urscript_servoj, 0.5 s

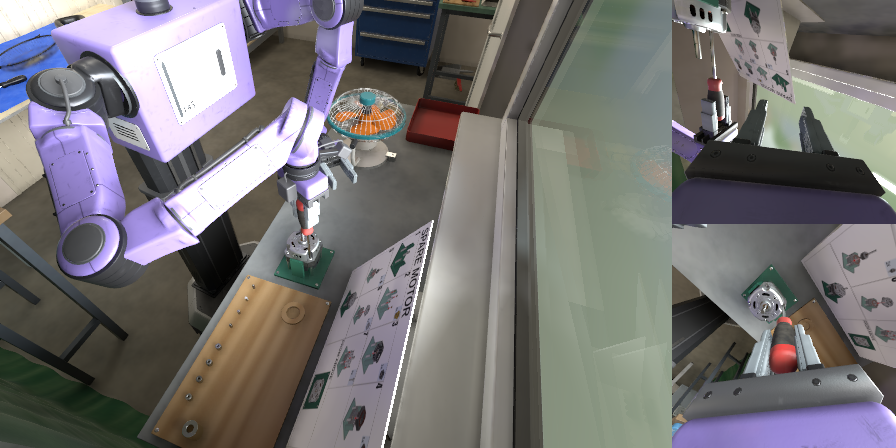R joints 67 39 116 112 -53 -135 -132, 452 -122 230, 0 0 -100, 94 -35 0, 30. L joints 112 -6 8 128 -70 122 -54, 445 68 174, 80 -60 -6, 60 80 -1, 46. Torso joints 827. Base. Camera 721 -513 755, -29 58 -76, 89 46 1
servoj([1.1682, 0.6789, 2.0225, 1.9482, -0.9202, -2.3538, -2.3110]) # right
rq_move(173) # right
servoj([1.9547, -0.1060, 0.1406, 2.2400, -1.2221, 2.1333, -0.9419]) # left
rq_move(130) # left
set_torso([0.827])
set_base([0.000, 0.000, 0.0000])

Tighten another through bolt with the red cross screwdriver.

servoj([1.2952, 0.7196, 1.8759, 1.9533, -0.9503, -2.1877, -1.5877]) # right
rq_move(254) # right
servoj([1.9566, -0.1058, 0.1406, 2.2408, -1.2213, 2.1318, -0.9401]) # left
set_base([0.000, 0.000, -0.0003])
